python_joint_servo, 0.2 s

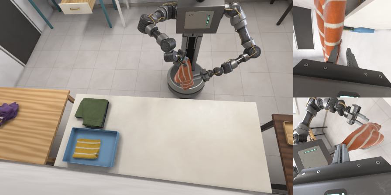R joints 118 23 -115 83 -47 69 -62, 507 -85 1238, -47 54 -70, 63 -35 -70, 2. L joints 46 36 -78 101 -8 7 43, 514 2 976, 26 -95 -18, 96 24 13, 27. Torso joints 819. Base. Camera 1318 -165 2270, -41 -16 -90, -12 99 -12
right.servo_j([2.065, 0.402, -2.012, 1.451, -0.823, 1.202, -1.086])
right.gripper.move(0.002)
left.servo_j([0.807, 0.636, -1.363, 1.758, -0.145, 0.129, 0.755])
left.gripper.move(0.027)
torso.move(0.819)
base.move(0.000, 0.000, 0.000)

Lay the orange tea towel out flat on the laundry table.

right.gripper.move(0.000)
left.servo_j([0.806, 0.627, -1.364, 1.751, -0.145, 0.126, 0.752])
